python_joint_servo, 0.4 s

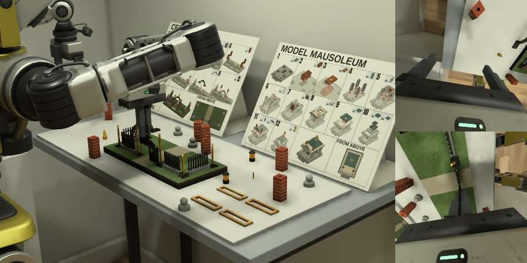R joints 104 18 -103 107 -79 79 -4, 369 -16 97, 0 0 -100, -100 0 0, 3. L joints 115 78 -105 109 98 -97 31, 380 380 151, 0 0 -100, 0 -100 0, 110. Torso joints 398. Base. Camera -445 -1271 618, 58 74 -33, 78 -63 -3
right.servo_j([1.822, 0.317, -1.790, 1.863, -1.374, 1.377, -0.073])
right.gripper.move(0.003)
left.servo_j([2.003, 1.367, -1.828, 1.909, 1.706, -1.697, 0.542])
left.gripper.move(0.110)
torso.move(0.398)
base.move(0.000, 0.000, 0.000)

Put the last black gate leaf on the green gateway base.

right.servo_j([1.778, 0.312, -1.826, 1.868, -1.430, 1.338, -0.058])
right.gripper.move(0.000)
